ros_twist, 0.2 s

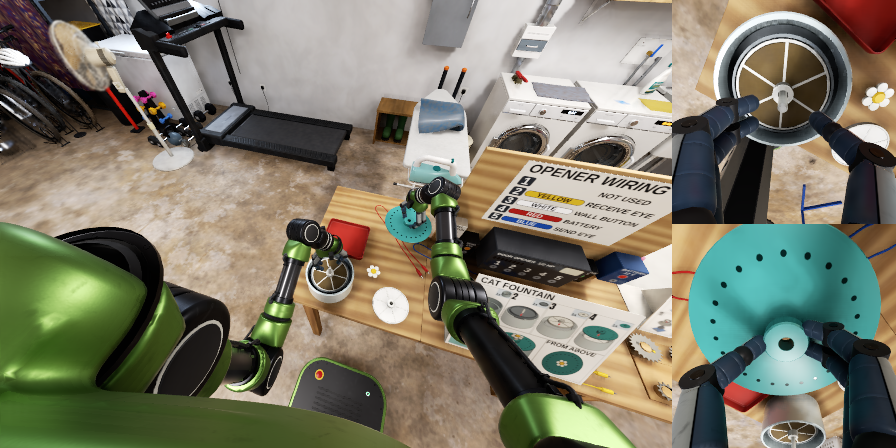R 738 -85 171, 0 0 -100, -64 -76 0, 33, tips 0 -25 144, 12 25 146, -12 26 146. L 458 163 154, 0 0 -100, 51 -86 0, 48, tips 0 33 145, 12 -32 147, -12 -32 147. Base. Camera 106 24 896, 57 19 -80, 31 -95 0

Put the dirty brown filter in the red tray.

right_twist: {linear: {x: 0.000, y: 0.000, z: 0.000}, angular: {x: 0.00, y: 0.00, z: 0.00}}
right_gripper: {position: 0.018}
right_thumb: {thumb_x: 0.000, thumb_y: 0.000, thumb_z: 0.000}
right_index: {index_x: 0.000, index_y: 0.000, index_z: 0.000}
right_middle: {middle_x: 0.000, middle_y: 0.000, middle_z: 0.000}
left_twist: {linear: {x: -0.006, y: -0.003, z: -0.129}, angular: {x: 0.00, y: 0.00, z: 0.00}}
left_gripper: {position: 0.049}
left_thumb: {thumb_x: 0.000, thumb_y: 0.000, thumb_z: 0.000}
left_index: {index_x: 0.000, index_y: 0.000, index_z: 0.000}
left_middle: {middle_x: 0.000, middle_y: 0.000, middle_z: 0.000}
cmd_vel: {linear: {x: 0.000, y: 0.000}, angular: {z: 0.00}}
